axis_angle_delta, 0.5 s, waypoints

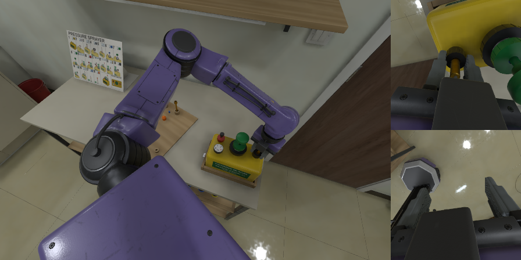R 416 -568 465, 0 0 -100, 0 -100 0, 94. L 471 95 176, 1 0 -100, -6 100 0, 32. Base. Head 48 56. Camera 98 53 748, 37 42 -83, 74 -67 0

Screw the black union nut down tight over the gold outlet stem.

right position: 0.0 0.0 0.0
left position: 0.1 0.0 0.0; rotation: -0.03 -0.01 -1.00 1.6; gripper: 4.7
base: 0.0 0.0 0.0
